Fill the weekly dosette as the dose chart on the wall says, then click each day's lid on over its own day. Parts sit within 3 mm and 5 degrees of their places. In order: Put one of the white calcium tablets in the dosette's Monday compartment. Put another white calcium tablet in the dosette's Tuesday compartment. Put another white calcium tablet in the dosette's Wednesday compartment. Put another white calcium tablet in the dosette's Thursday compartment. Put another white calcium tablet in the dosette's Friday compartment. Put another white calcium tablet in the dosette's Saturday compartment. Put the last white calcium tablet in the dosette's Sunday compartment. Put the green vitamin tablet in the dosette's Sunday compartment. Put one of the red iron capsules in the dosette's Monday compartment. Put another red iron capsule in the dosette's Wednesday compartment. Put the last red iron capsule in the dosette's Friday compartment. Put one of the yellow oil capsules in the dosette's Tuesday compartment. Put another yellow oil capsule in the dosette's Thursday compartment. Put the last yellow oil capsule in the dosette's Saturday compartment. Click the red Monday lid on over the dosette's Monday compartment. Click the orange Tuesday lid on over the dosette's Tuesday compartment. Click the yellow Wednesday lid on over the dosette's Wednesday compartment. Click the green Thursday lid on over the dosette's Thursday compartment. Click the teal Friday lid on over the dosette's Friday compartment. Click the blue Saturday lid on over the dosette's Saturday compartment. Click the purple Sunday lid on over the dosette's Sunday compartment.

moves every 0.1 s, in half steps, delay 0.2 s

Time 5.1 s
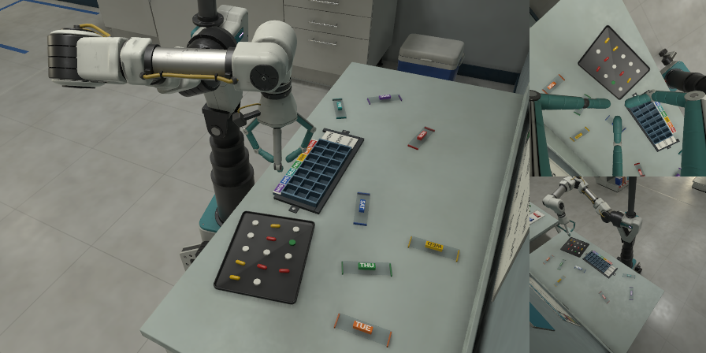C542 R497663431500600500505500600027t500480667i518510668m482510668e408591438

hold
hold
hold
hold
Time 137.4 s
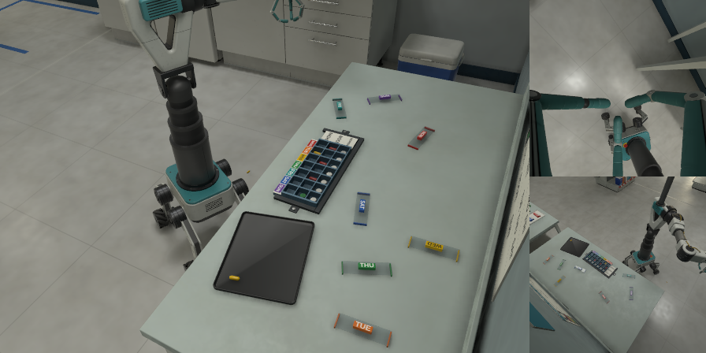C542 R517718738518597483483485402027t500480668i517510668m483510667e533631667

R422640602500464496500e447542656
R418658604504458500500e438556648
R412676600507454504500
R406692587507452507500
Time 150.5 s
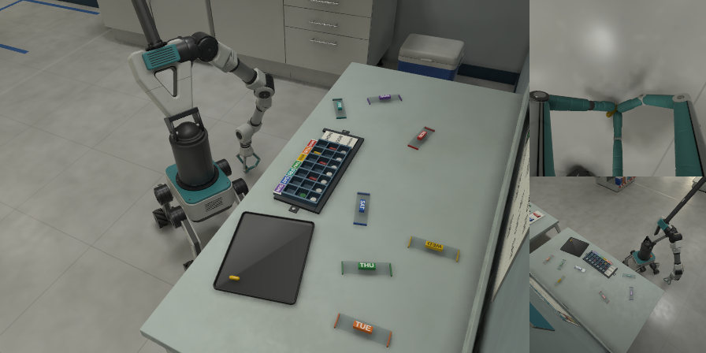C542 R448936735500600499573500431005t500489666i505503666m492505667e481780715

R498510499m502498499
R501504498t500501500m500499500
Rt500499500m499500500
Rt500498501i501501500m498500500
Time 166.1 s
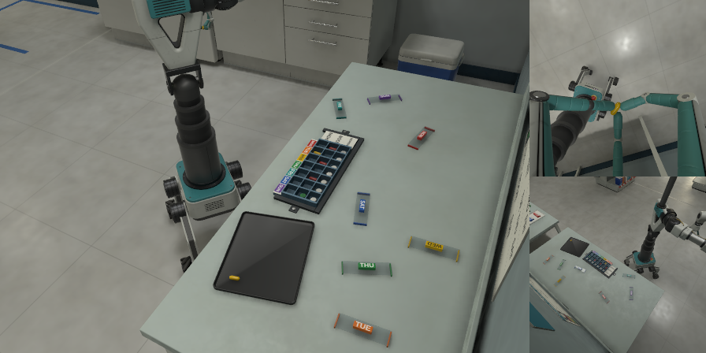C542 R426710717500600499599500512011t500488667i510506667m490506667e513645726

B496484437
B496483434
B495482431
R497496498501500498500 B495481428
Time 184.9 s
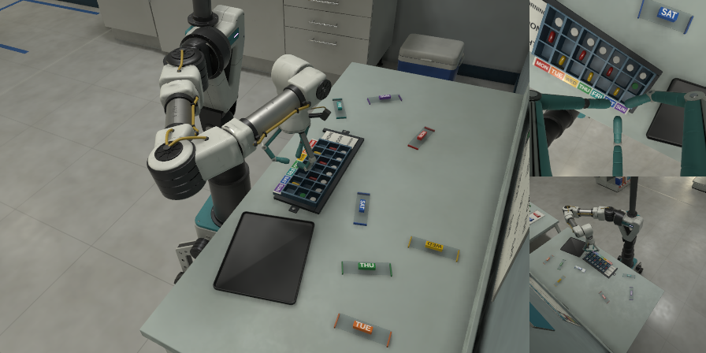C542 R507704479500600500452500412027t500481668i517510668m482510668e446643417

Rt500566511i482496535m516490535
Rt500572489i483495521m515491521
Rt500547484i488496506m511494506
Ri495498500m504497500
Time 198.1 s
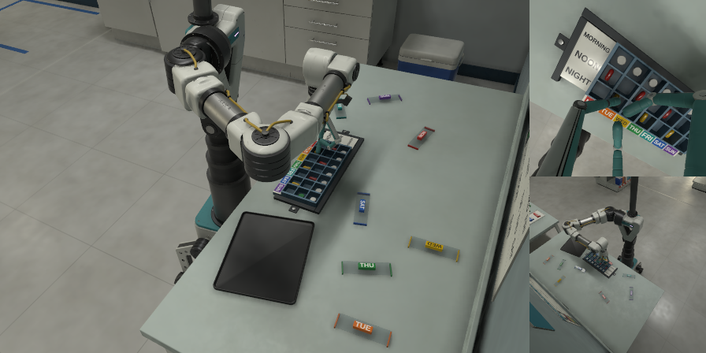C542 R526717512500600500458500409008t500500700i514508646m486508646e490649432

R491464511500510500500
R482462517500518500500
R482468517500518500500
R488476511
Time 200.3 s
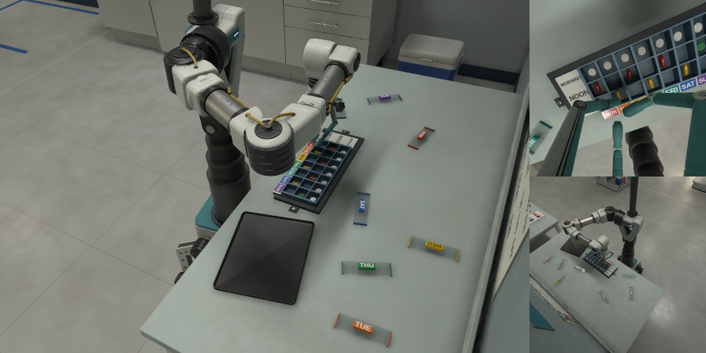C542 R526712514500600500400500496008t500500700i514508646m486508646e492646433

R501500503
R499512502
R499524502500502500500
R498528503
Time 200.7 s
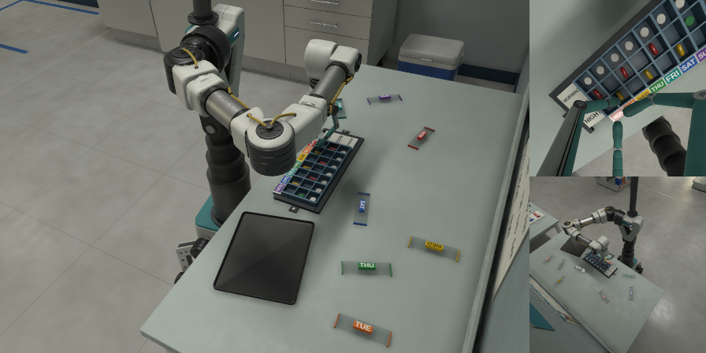C542 R527712514500600500401500516008t500500700i514508646m486508646e492646434

R498524503
R496514502500496500500
R495506504500494500500
R493502503500490500500
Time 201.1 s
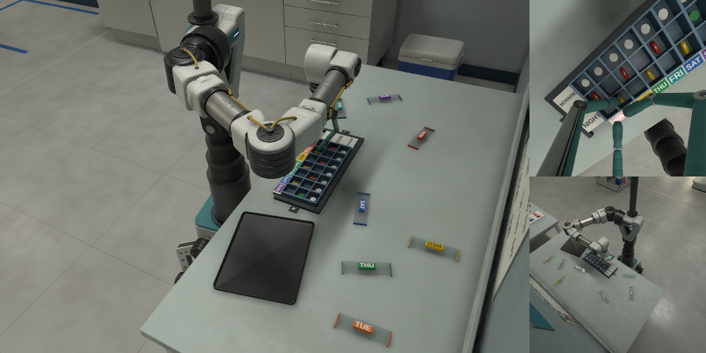C542 R527716514500600500401500516008t500500700i514508646m486508646e492648434

R492500505500490500500
R492500505500490500500t500499500
R493500503500490500500
R493500503
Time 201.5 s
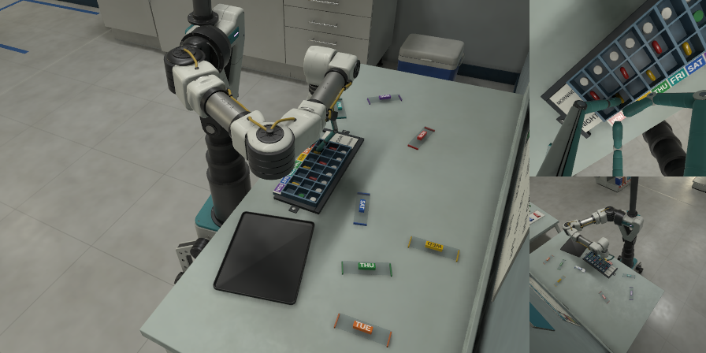C542 R526717514500600500401500512009t500501699i514508646m486508646e492649433

R496498502t500498501
R496488502
R499476502
R501466506500508500500
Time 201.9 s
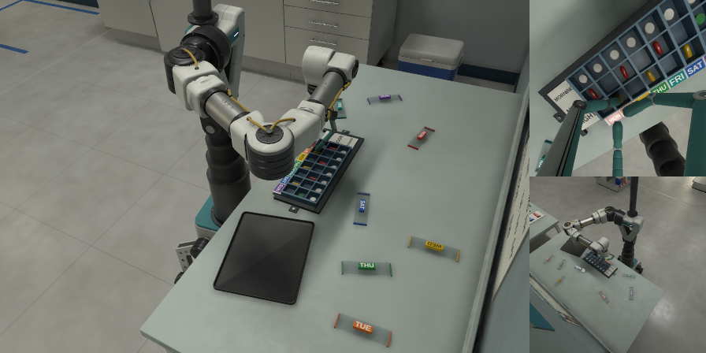C542 R525717515500600500400500508009t500500699i514508646m486508646e492649433

R502462508500518500500t500501500
R502468508
R500476507
hold
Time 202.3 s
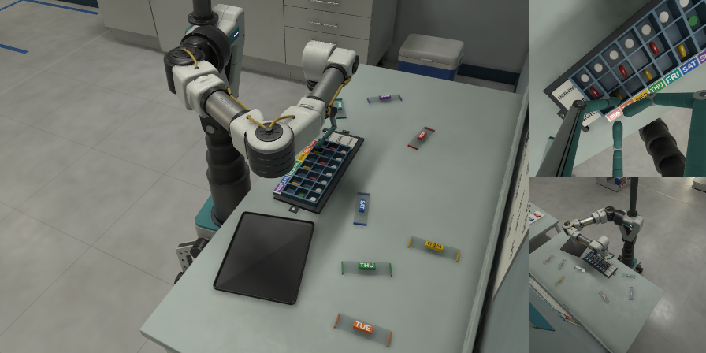C542 R525713515500600500401500511009t500499700i514508646m486508646e492647433

hold
hold
hold
hold
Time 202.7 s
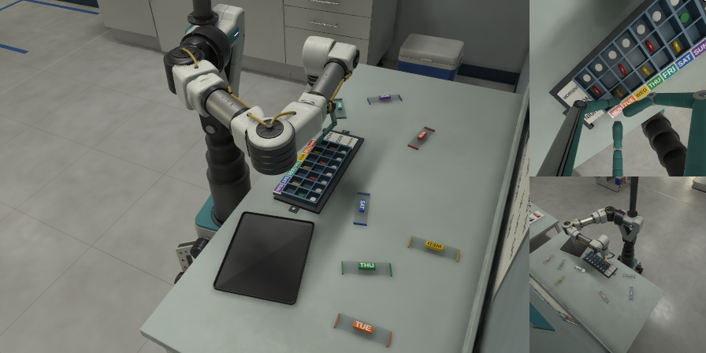C542 R525710515500600500401500516008t500500700i514508646m486508646e493646434

R501504498498502499500
R502514497
R502526497
R501532498
R500530500
R500524500
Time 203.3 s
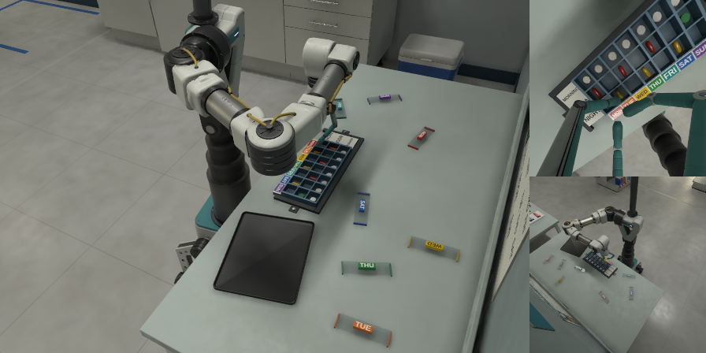C542 R526712515500600500401500517008t500500700i514508646m486508646e492646434

R497514501e490502493
R497506498
R495500497
R495498497
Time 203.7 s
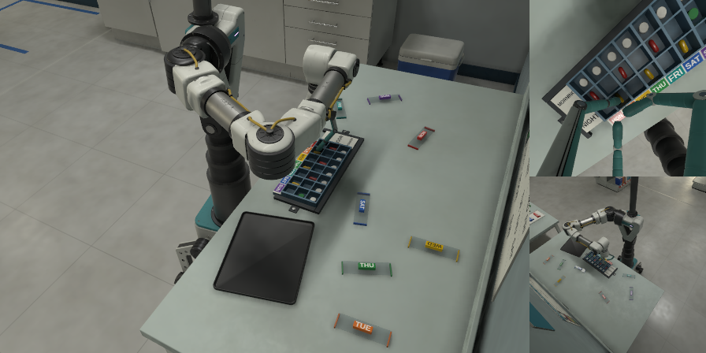C542 R526716514500600500401500517008t500500700i514508646m486508646e492649433

R495498497
hold
R497488501
R502476504t500499500
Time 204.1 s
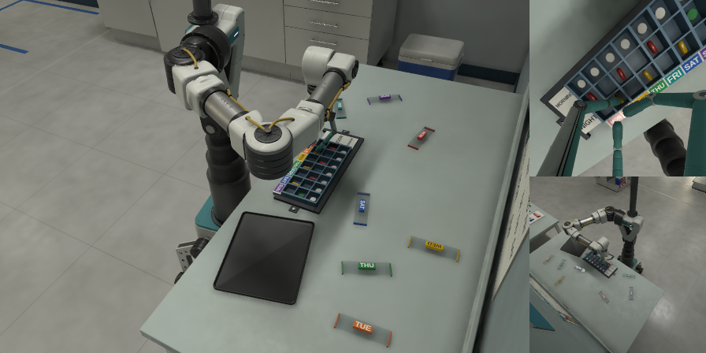C542 R525717513500600500401500517009t500500700i514508646m486508646e491648433

R518466509
R535464516
R554472523
R565482528t500501500
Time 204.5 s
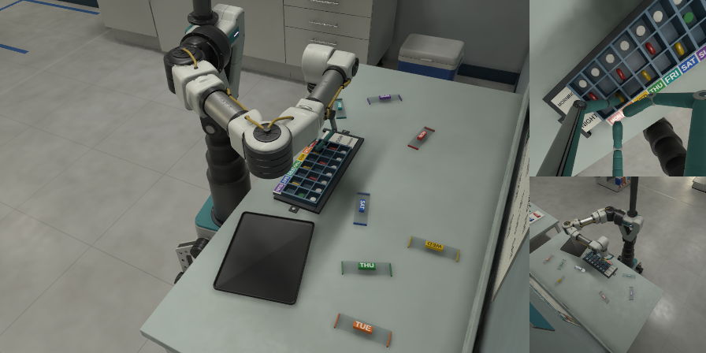C542 R526714513500600500401500517009t500500700i514508646m486508646e491647433

R559500526
R546516520
R527526513
R513526506
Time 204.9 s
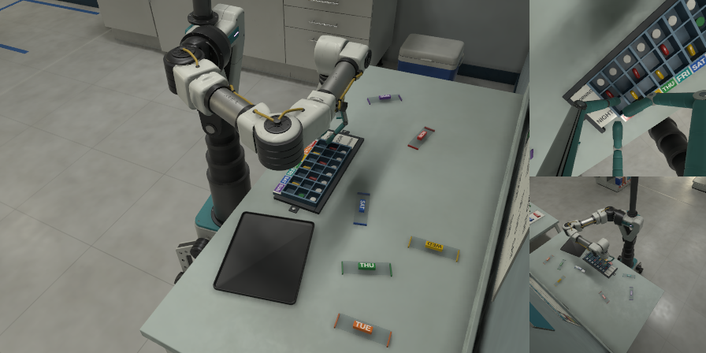C542 R535711517500600500401500517008t500500700i514508646m486508646e498645437

R505524503
R501518503
R497512501
R497504498
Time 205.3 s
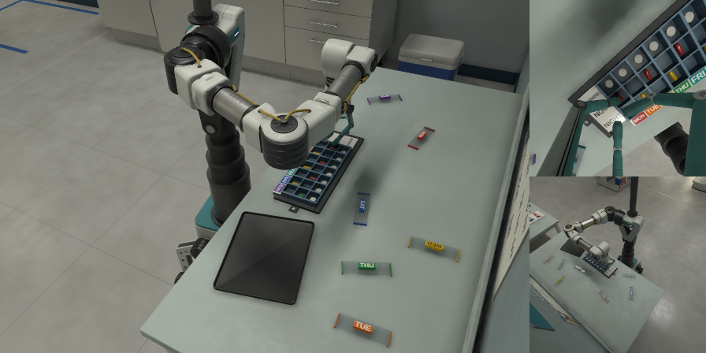C542 R538716518500600500401500517009t500500700i514508646m486508646e499648439

R495500497
R496498495t500499500
hold
hold
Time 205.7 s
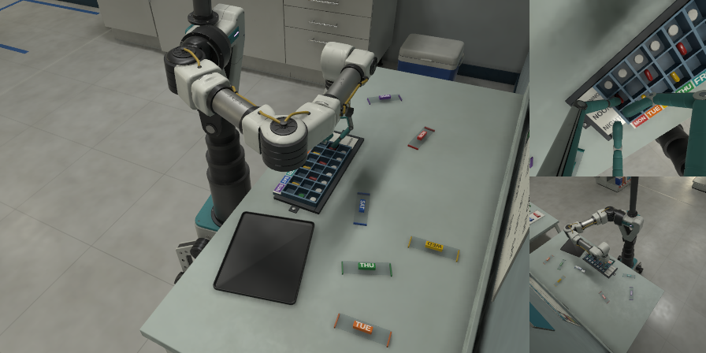C542 R538717517500600500401500517009t500501700i514508646m486508646e499648438

R497488501
R496476500
R488466482
R476464460
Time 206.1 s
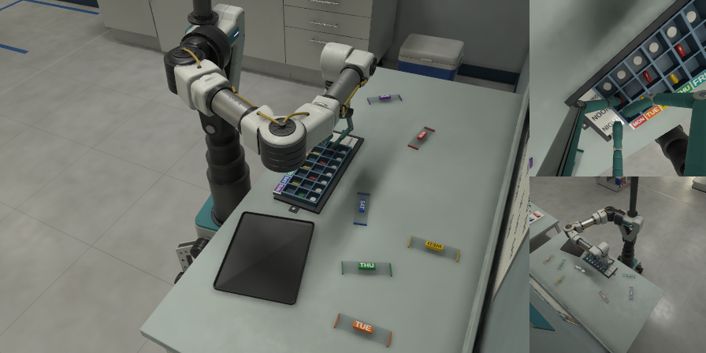C542 R538717517500600500401500517008t500500700i514508646m486508646e498648438

R464470438
R456482424
R461500432
R468516446
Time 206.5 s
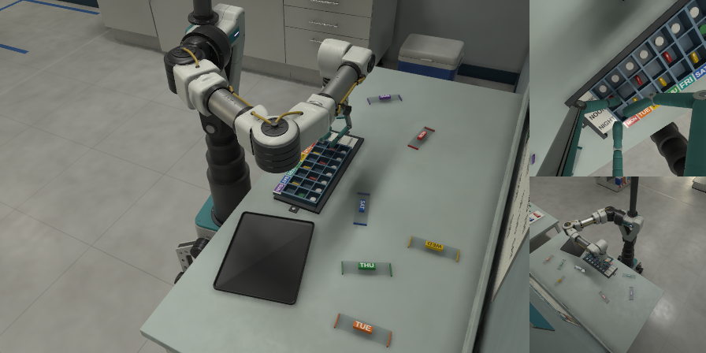C542 R535712512500600500401500517008t500500700i514508646m486508646e493646434

R479526470
R490526486e475508486
R497522498
R499518502
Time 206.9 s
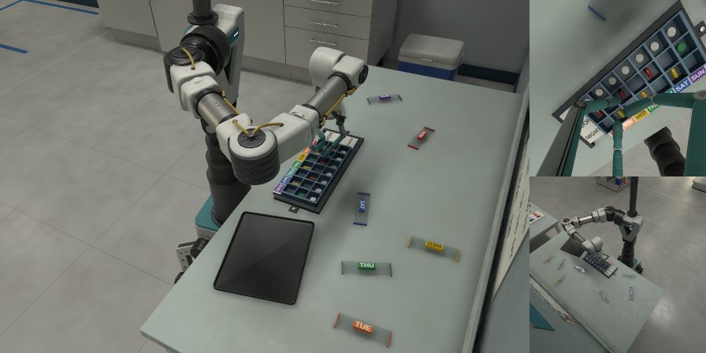C542 R530713502500600500401500517008t500500700i514508646m486508646e483647428

R498512503500498500500
R495506504500494500500
R493502503500492500500
R492500505500490500500
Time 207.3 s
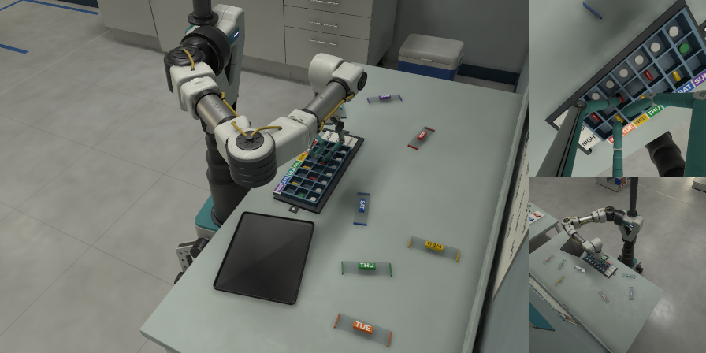C542 R529716502500600500401500517008t500500700i514508646m486508646e482648427

R491498503500490500500
R492498505500490500500
hold
R495496504
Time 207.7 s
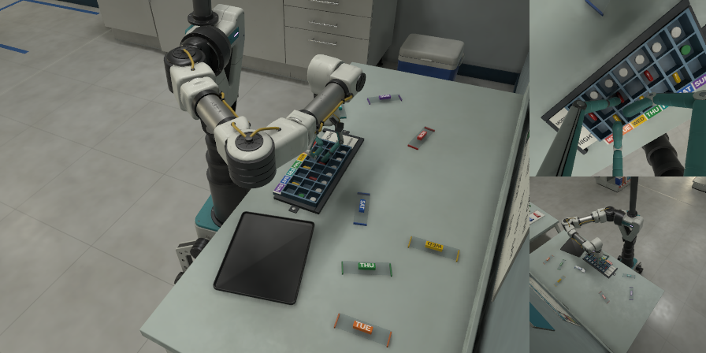C542 R528717502500600500401500511008t500500700i514508646m486508646e481648427

R498486503
R498474503
R503464507500508500500
R506462509500516500500
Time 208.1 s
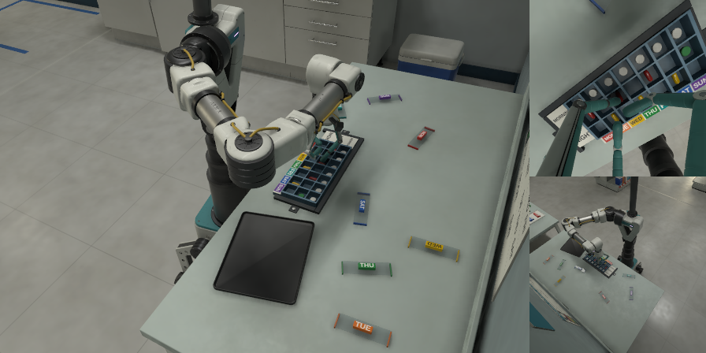C542 R528717502500600500400500509008t500500700i514508646m486508646e481648427

R506468509500518500500
R505476508
hold
hold
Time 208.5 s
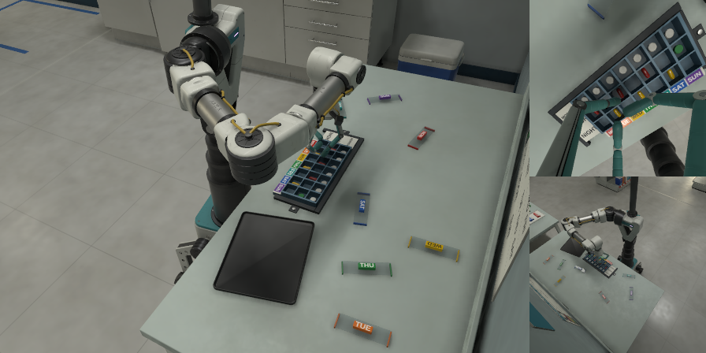C542 R529712503500600500401500515008t500500700i514508646m486508646e482646428

hold
hold
hold
R495506492497510501500
R492516483497518501500
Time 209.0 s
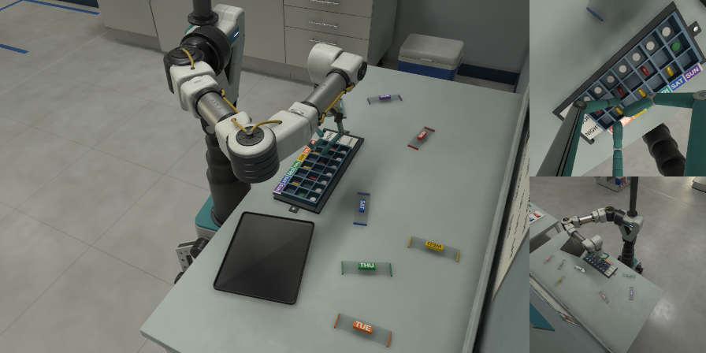C542 R529710503500600500402500517008t500500700i514508646m486508646e483645428

R493528481499518502500
R493534488500512500500
R498530496
R499524502
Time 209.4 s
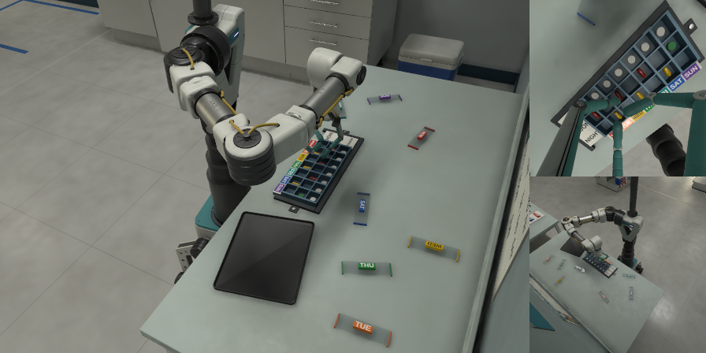C542 R528713501500600499403500525008t500500700i514508646m486508646e481646427

hold
R498506503500498500500
R501502503500492500500
R502500501500486500500
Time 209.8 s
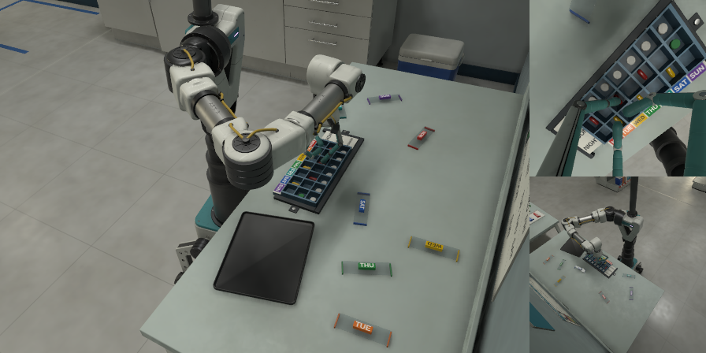C542 R528717500500600500403500526008t500500700i514508646m486508646e480648427

R503500502500480500500
R503500502500476500500
R503498502500476500500
R503498502500478500500
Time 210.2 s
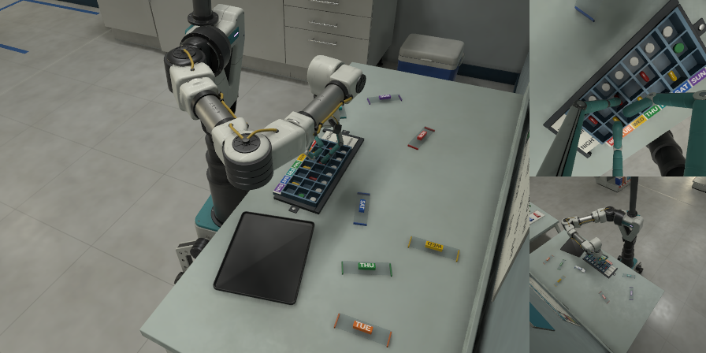C542 R528717500500600500402500519009t500501699i514508646m486508646e480648427

hold
hold
R501488503498496499500
R500476504t500498501e498482499
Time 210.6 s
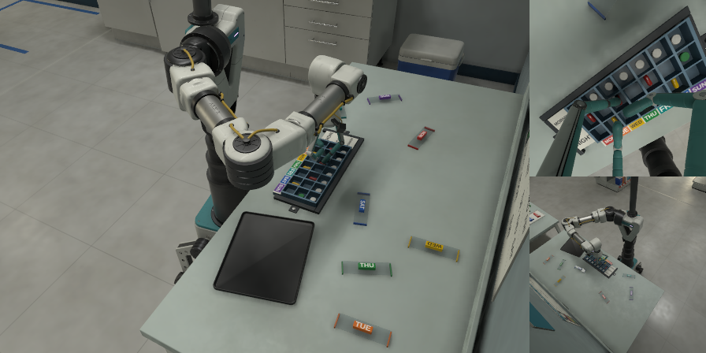C542 R529717500500600500400500508009t500501699i514508646m486508646e480648427

R493466519500502500500t500499501
R485464538500508500500
R478470557500514500500t500501499
R475482567500516500500t500501499
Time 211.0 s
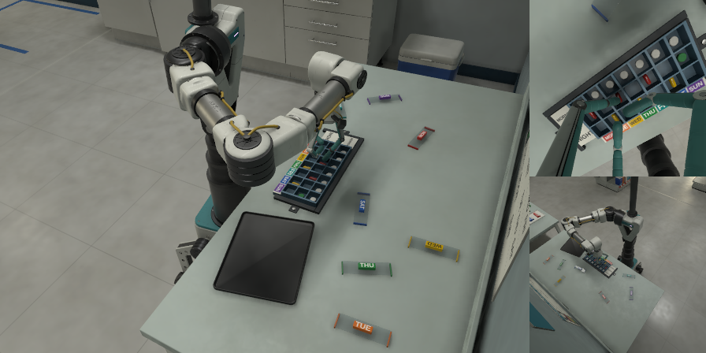C542 R528713502500600500400500508009t500499700i514508646m486508646e482646427

R479500562500516500500
R482516550500512500500
R488526530500508500500
R492526516
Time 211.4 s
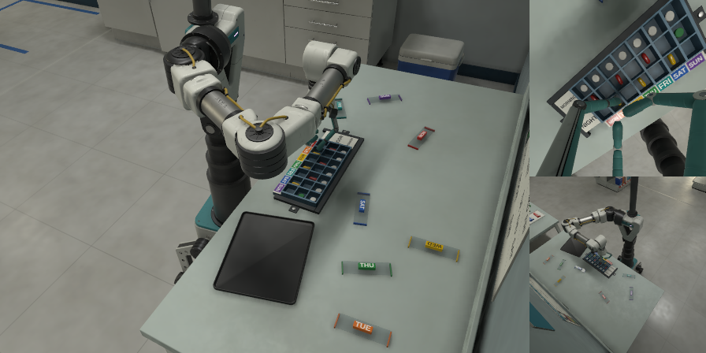C542 R525712510500600499401500516008t500500699i514508646m486508646e488645430

R496522507
R498518503
hold
R501506503
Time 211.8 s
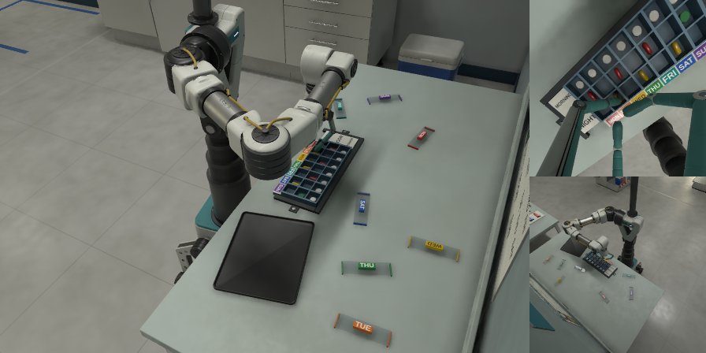C542 R524716513500600500402500518008t500500699i514508646m486508646e490648432

hold
R502500504500498500500
R503500502500496500500
Rt500499501
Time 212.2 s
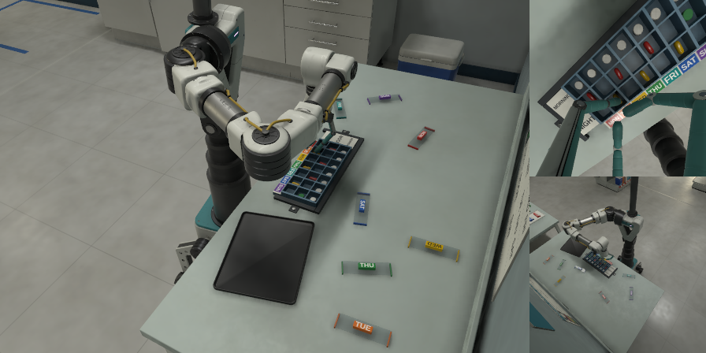C542 R525717513500600500402500518009t500501699i514508646m486508646e490648432

R503500502500496500500
R503498502500496500500t500498501
hold
Rt500497501
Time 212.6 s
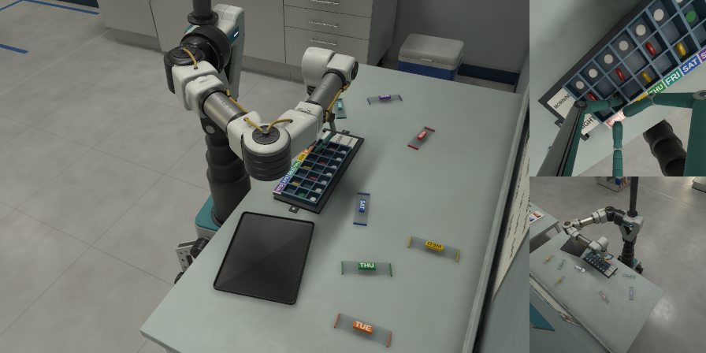C542 R525717513500600500401500516009t500502699i514508646m486508646e490648432

R501488503
R500476504
R500466512498502499500
R500464522t500501500
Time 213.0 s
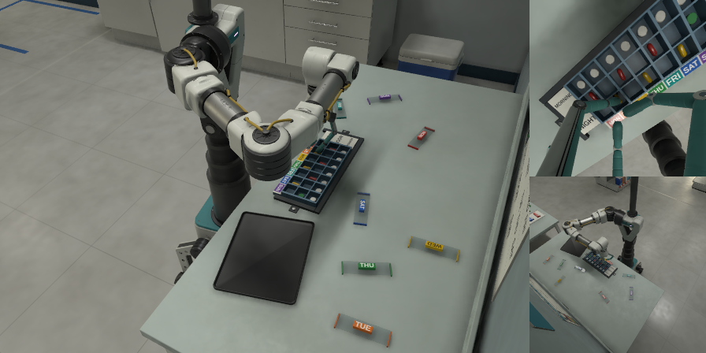C542 R525716513500600500401500515009t500499700i514508646m486508646e490648432

R500470522500504500500
R500478514
R500486507
R498490503500500500500
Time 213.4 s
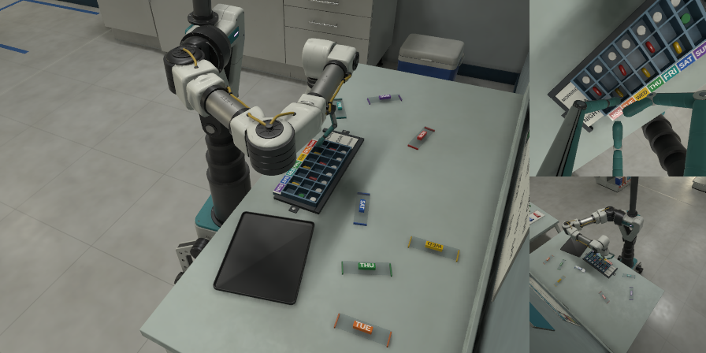C542 R526711515500600500401500517008t500500700i514508646m486508646e493645434

hold
hold
hold
R503500485
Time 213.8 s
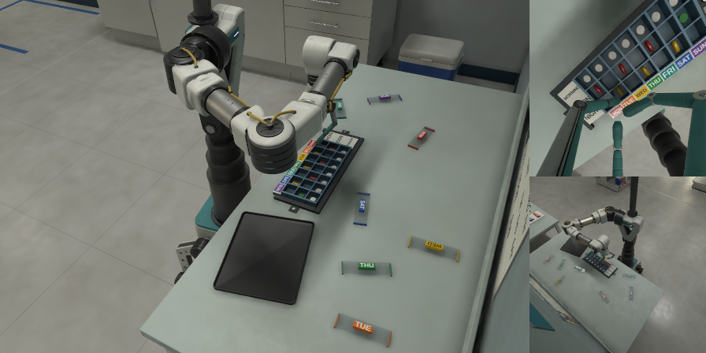C542 R526710515500600500401500517008t500500700i514508646m486508646e493645434

R505500467
R507500445
R508502436
R506512442
R505522456
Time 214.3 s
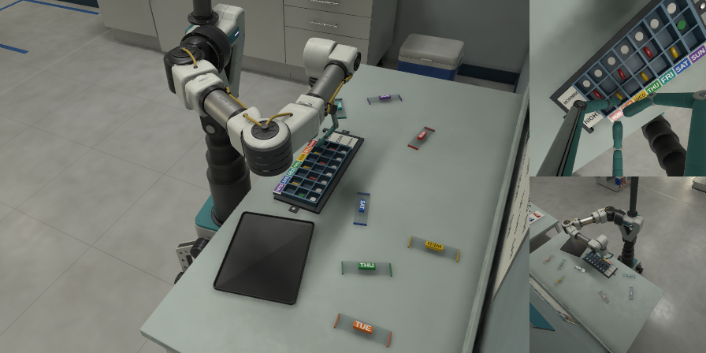C542 R526710511500600500401500517008t500500700i514508646m486508646e489645432

R503528473
R501528487
R501524498e492506497
R499518502
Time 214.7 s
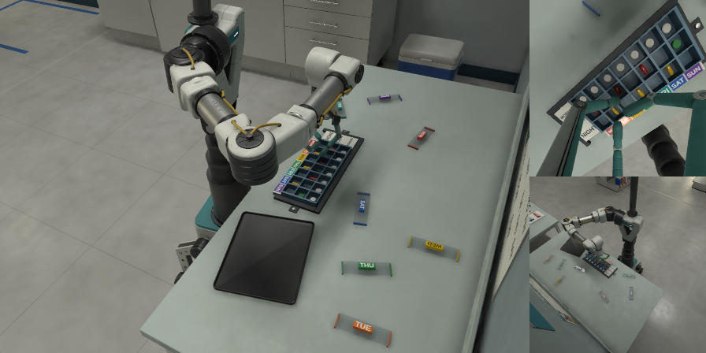C542 R527713503500600500401500517008t500500700i514508646m486508646e482647427

R499510502
R496504500
R497500498
R497498498
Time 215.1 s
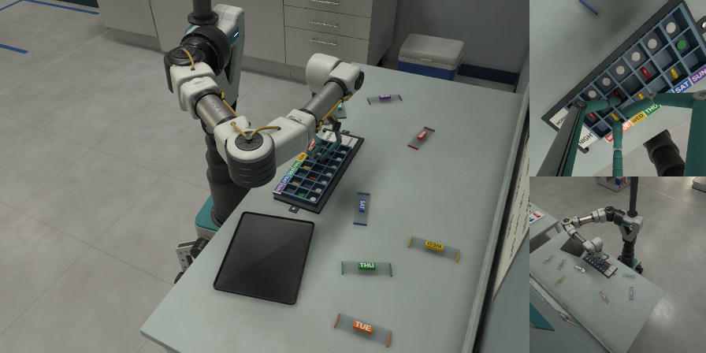C542 R527717502500600500401500517008t500500700i514508646m486508646e482648427

hold
R497496501
R498486503
R500476504
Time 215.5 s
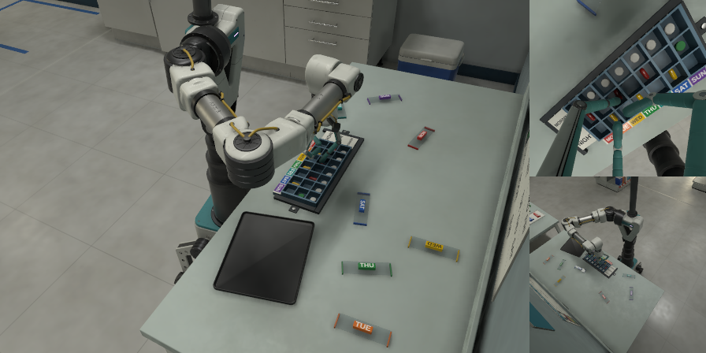C542 R527717501500600500401500517008t500500700i514508646m486508646e481648427

R506466509
R511464512
R511470512
R508478510
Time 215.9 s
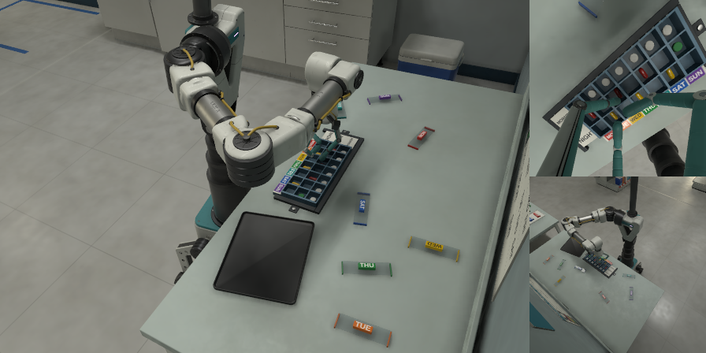C542 R527714502500600500401500517008t500500700i514508646m486508646e481646427

R503486507
R500490504
hold
hold
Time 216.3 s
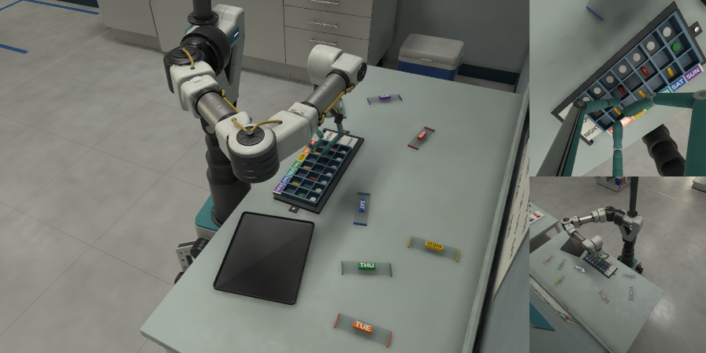C542 R529711503500600500401500517008t500500700i514508646m486508646e483645428

hold
R498500499500482500500
R499500497500464500500
R500502493500440500500
